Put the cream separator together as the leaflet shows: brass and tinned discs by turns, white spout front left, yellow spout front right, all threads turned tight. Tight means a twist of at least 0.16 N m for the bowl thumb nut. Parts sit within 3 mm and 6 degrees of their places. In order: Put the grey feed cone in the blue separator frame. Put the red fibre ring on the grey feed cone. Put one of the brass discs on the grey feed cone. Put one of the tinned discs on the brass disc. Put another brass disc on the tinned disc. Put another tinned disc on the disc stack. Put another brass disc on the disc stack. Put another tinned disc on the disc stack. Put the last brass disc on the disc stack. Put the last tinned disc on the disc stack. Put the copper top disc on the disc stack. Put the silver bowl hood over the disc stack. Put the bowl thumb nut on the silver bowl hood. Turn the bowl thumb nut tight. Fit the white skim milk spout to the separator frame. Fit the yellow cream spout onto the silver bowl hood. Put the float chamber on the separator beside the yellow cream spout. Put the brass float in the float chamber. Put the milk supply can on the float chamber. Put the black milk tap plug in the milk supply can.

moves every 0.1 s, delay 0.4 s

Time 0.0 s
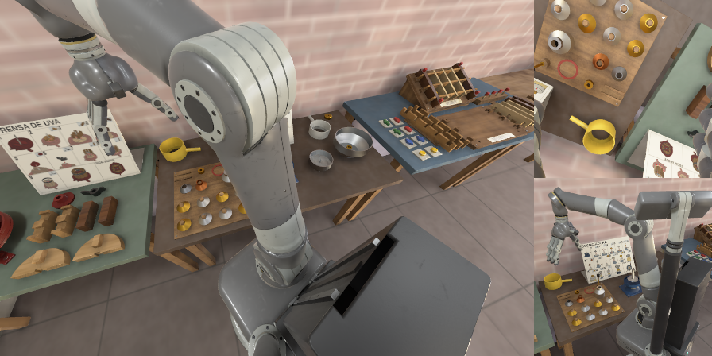C554 R414581347500600500425500434152t500408676i530590678m500590678r470590678e494527291

hold
R500497500
R500491500e500491500
R500483500e500482500
R500477500e500478500
R500474500e499479501
R500476500e500480500
R500480500e500480500
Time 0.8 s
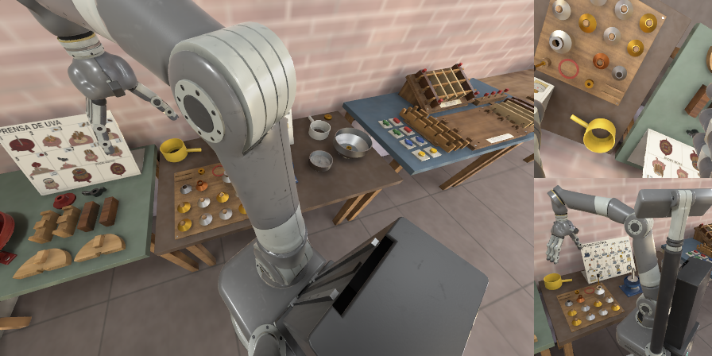C554 R414580347500600500425500434152t500408676i530590678m500590678r470590678e494527291

R500481500e500480500
R500483500e500480500
R500488500e501481499
R501495500
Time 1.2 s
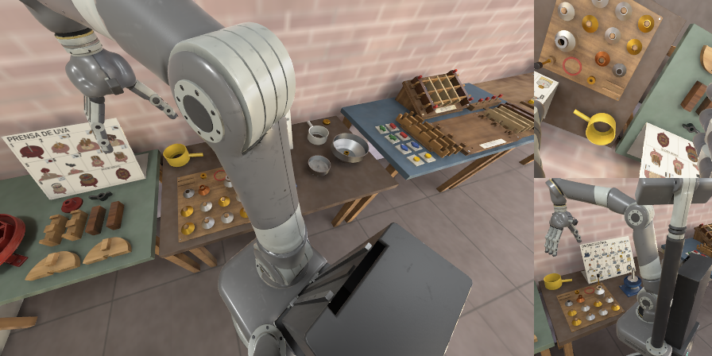C554 R414579347500600500425500434152t500408676i530590678m500590678r470590678e494527291

hold
hold
hold
hold
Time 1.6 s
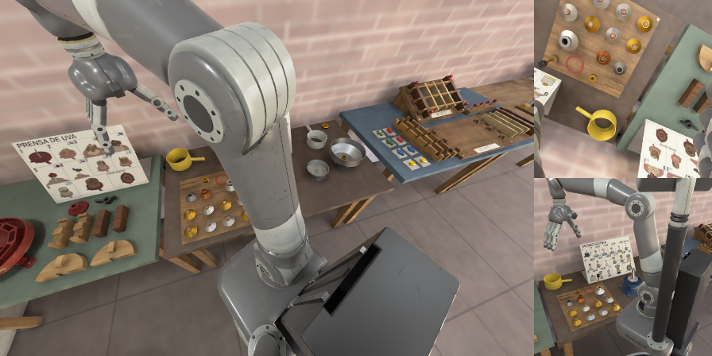C554 R414581347500600500425500434152t500408676i530590678m500590678r470590678e494527291

B498500500
B487500500
B472500500
B461500500
B458500500
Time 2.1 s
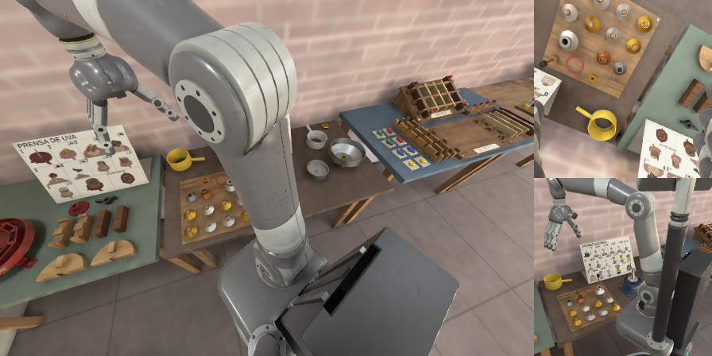C554 R414581347500600500425500434152t500408676i530590678m500590678r470590678e494527291

B465500500
B481500500
R498501502
hold
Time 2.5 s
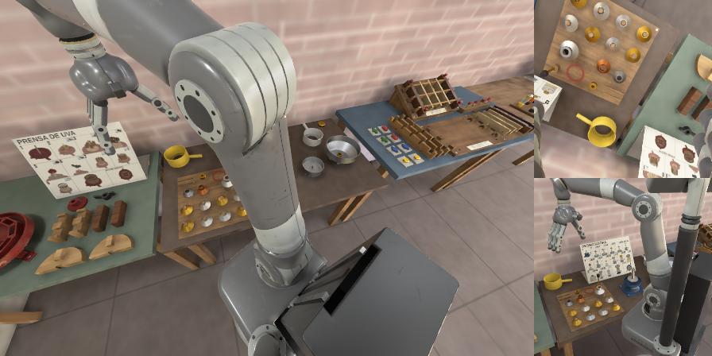C554 R414581347500600500425500434152t500408676i530590678m500590678r470590678e495527290

hold
hold
hold
hold
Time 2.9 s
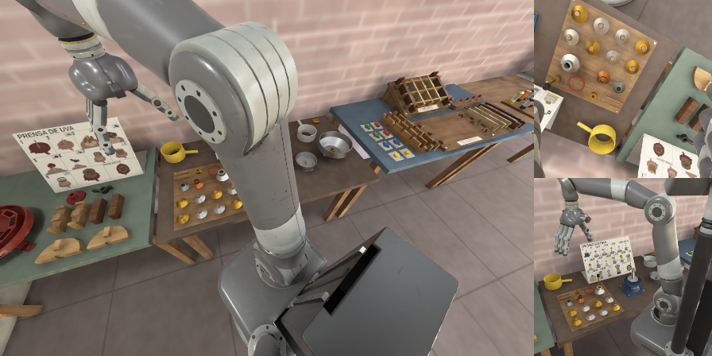C554 R414581347500600500425500434152t500408676i530590678m500590678r470590678e494527291

hold
hold
Ri500503499r500503499
Ri500513494r500513494
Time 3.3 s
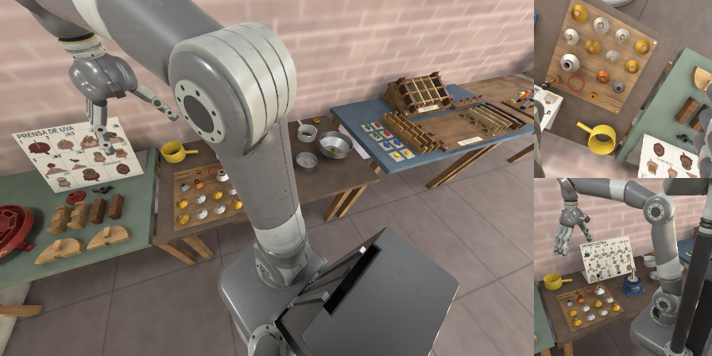C554 R414581347500600500425500434152t500408676i530590678m500590678r470590678e494527291

Ri500520490r500520490
Ri500528482r500528482
Ri500522485r500522485
Ri500515489r500515489
Ri500508494r500508494
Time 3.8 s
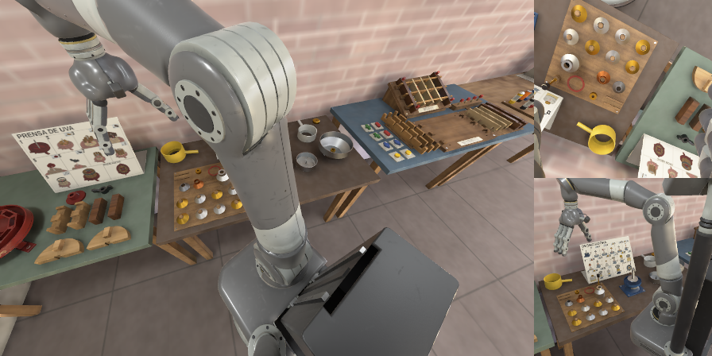C554 R414581347500600500425500434152t500408676i530597676m500590678r470597676e494527291

hold
Rt500501500m500499500
R498502502t500509500m500491500
R496504506t500512500m500488500
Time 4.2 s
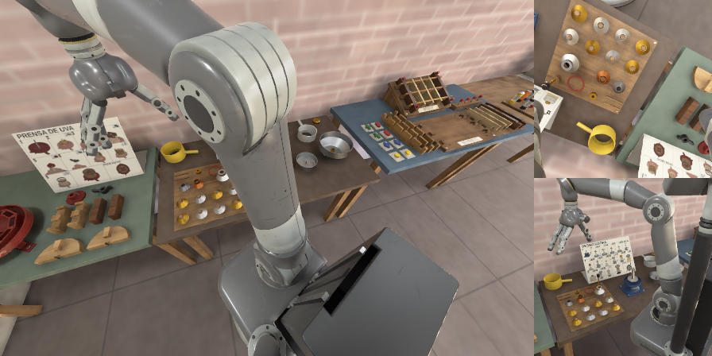C554 R414581347500600500425500434152t500407676i530624658m500590678r470624658e494527291

R493512510t500511500m500489500
R491524512t500509499m500490499
R490535513500499500500t500508499m500489499
R490543514500498501500t500507500m500489500
R491548513500498501500t500507500m500488500
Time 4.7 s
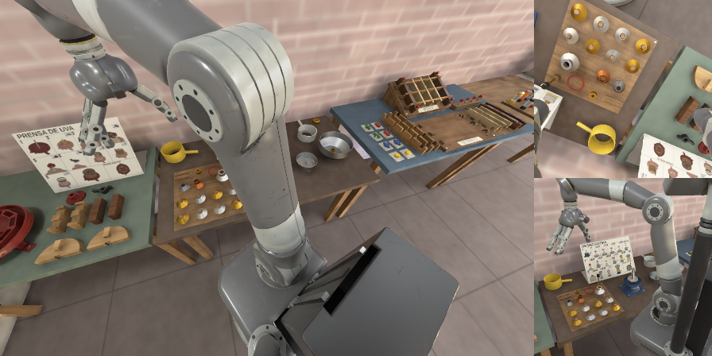C554 R413582349500600500425500434140t500417677i530624658m500580679r470624658e492527293

R491549512500498501500t500507500m500487500
R491550511500497501500t500507500m500488500
R492551510500497501500t500508500m500488500
R493550510501498501500t500508500m500488499
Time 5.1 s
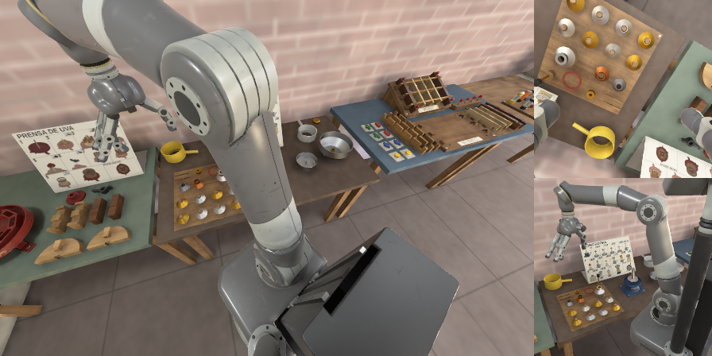C554 R408599354500600499426500433119t500425676i530624658m500568678r470624658e488530298

R493550510501497501500t500509500m500488495
R493550509500497501500t500510500m500488489
R492550510500498501500t500510500m500494493
R492551510500498501500t500510500m500496493
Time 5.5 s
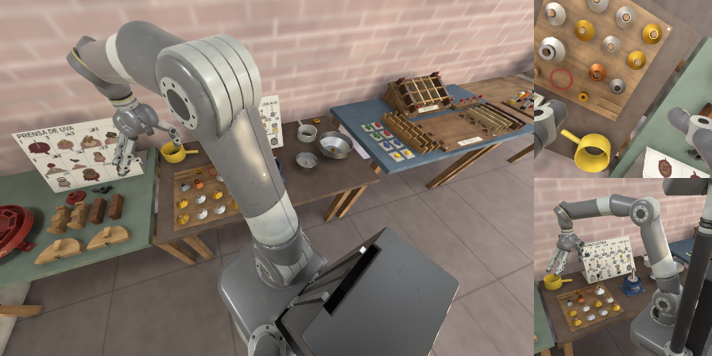C554 R405621359500600499428499430097t500433676i530624658m500553678r470624658e483533304

R492550510500497501500t500509500m500497494
R492550511501497501500t500511494
R492550511501498501500t500511489
R491550511500498501500t500511485
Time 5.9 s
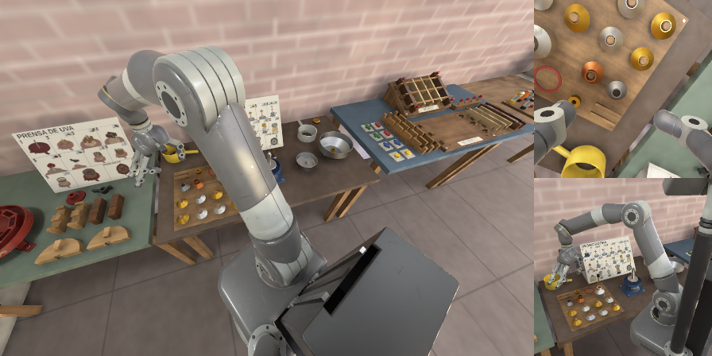C554 R401643364500600498431499428073t500443676i530624658m500540669r470624658e475539313

R491549513500497501500t500508497i500499500m500493497r500499500
R491544514t500499500i500501499m500500499r500501499
R490537513t500501497m500501500
R491527511501499501500t500503499i500503498m500497500r500503498
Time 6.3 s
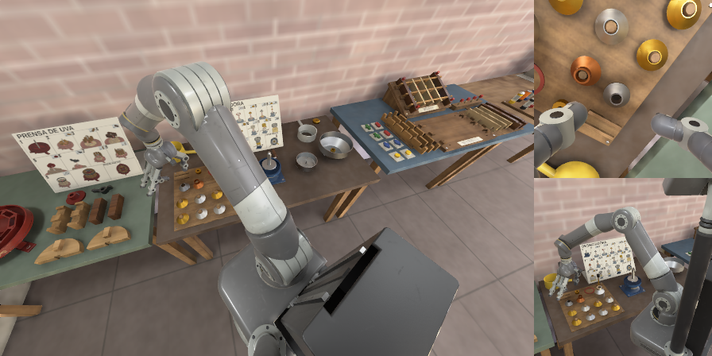C554 R397666368500600498433499425057t500456670i530624658m500537664r470624658e467549322

R494516508t500507498i500498501m500489497r500498501
R497507505t500500497i500502498m500501500r500502498
Rt500498497m500505501
R500501500500500501500
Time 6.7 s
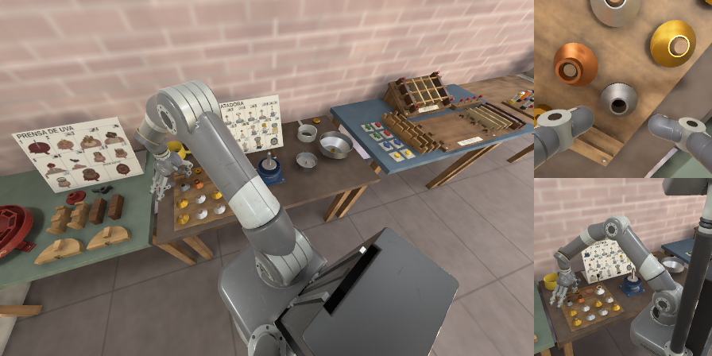C554 R393684374500600498435498424051t500461665i530622660m500535663r470622660e460560330

R500500500
Ri500501499r500501499
R500501500
R500504499
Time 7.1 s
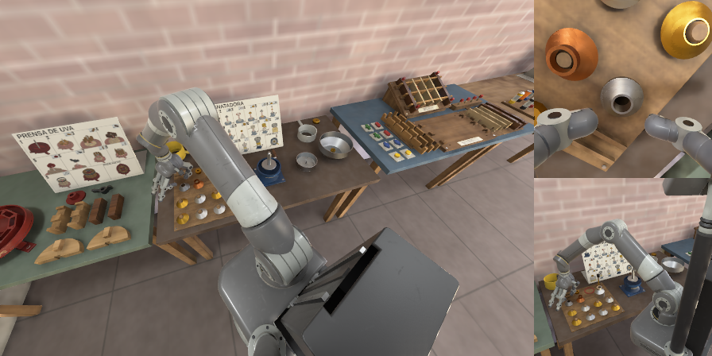C554 R392687376499600498436498423047t500463661i530623658m500534662r470623658e460561331

R500510499
R500516500
R500521500
R500523500
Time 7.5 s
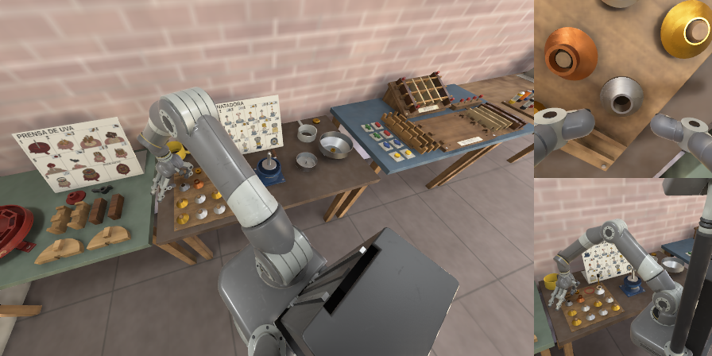C554 R392687376499600498436498423051t500461661i530624657m500536663r470624657e460562331

R500520500
R500515500
R500510500
R500511499t500500501m500499499
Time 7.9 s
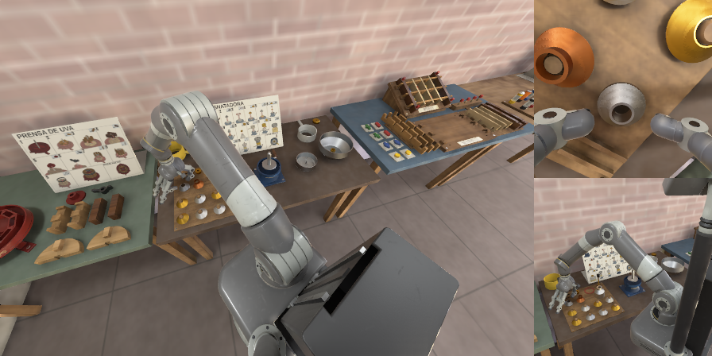C554 R392695376499600498436498423051t500461661i530625657m500536663r470625657e457566334

R500511499t500505499m500495498
Rm500494498
Rm500494499
Rt500503501m500495501
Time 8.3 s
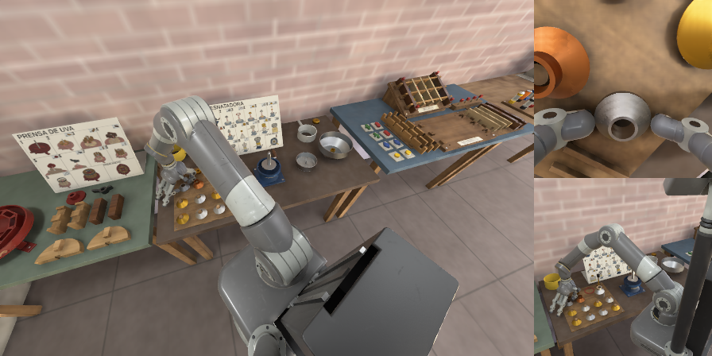C554 R391699376498600499436498424051t500462659i530625657m500536662r470625657e456568335

Rt500499502m500498500
R500508498t500502501i500495504m500494498r500495504
Rt500506500i500493506m500490497r500493506
Ri500493506m500489497r500493506
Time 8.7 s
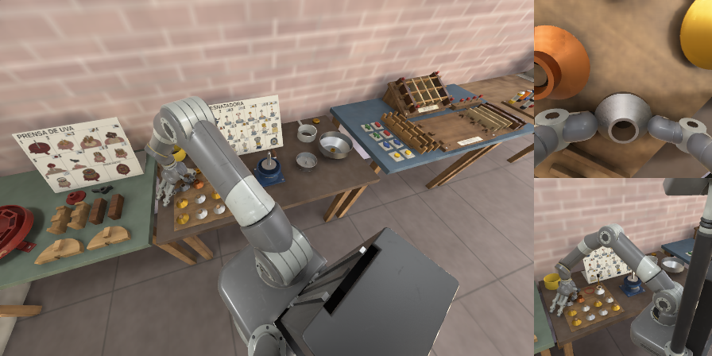C554 R391700376499600499436498424044t500465657i530625657m500533659r470625657e456568335

R500507498t500507499i500492506r500492506
R500505498i500492506r500492506
R500502498i500492506r500492506
R500499498i500492505m500489496r500492505
R500497499t500507498i500492505m500489496r500492505
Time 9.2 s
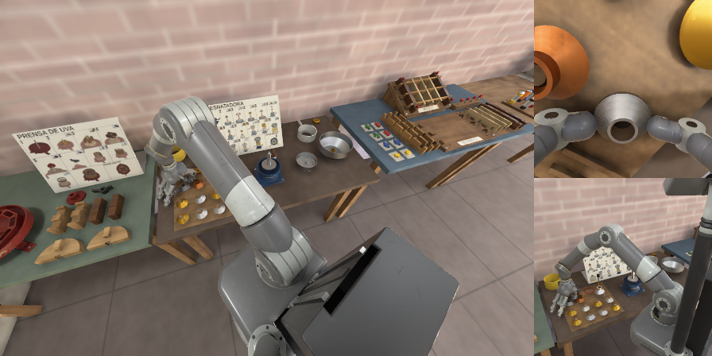C554 R392700376499600500436499424044t500464657i530617663m500532659r470617663e455568334

R500494500i500492505r500492505
R500493500i500492505r500492505
R500494500i500492504r500492504
R500496500
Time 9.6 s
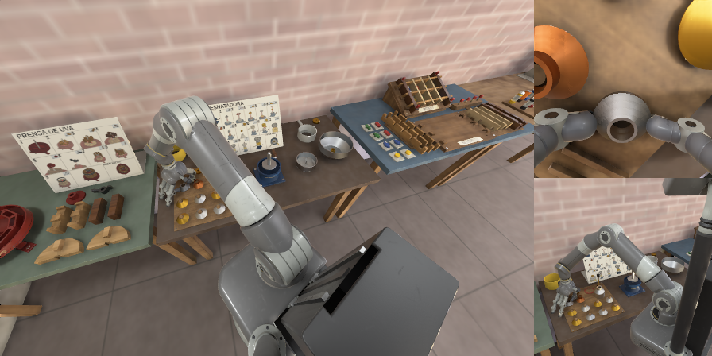C554 R392699376499600499436498423044t500464658i530608669m500532660r470608669e456567334

hold
Ri500497501r500497501
hold
hold
